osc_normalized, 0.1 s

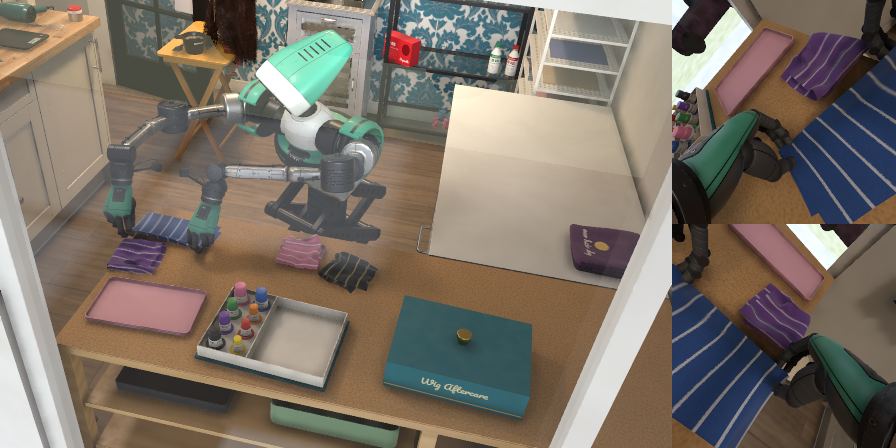R 719 -165 819, -16 -7 -98, 81 56 -17, 21, tips 15 29 124, 24 65 125, 6 65 125, -10 41 62, -21 40 56. L 630 39 819, -17 -7 -98, -95 -24 18, 18, tips 15 -31 124, 24 -63 126, 6 -65 125, -10 -40 65, -22 -40 56. Base. Camera 1626 1172 1993, -67 -45 -59, -60 80 7

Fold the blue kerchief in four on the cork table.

[0.012, 0.009, -0.003, 0.000, 0.000, 0.000, 0.48, 0.000, 0.000, 0.000, 0.000, 0.000, 0.000, 0.000, 0.000, 0.000, 0.000, 0.000, 0.000, -0.002, 0.000, 0.009, 0.008, 0.002, 0.004, 0.000, 0.000, 0.000, 0.49, 0.000, -0.008, -0.003, 0.000, 0.000, 0.000, 0.000, 0.000, 0.000, 0.001, 0.001, 0.006, 0.000, 0.000, 0.000, 0.000, 0.000, 0.000]
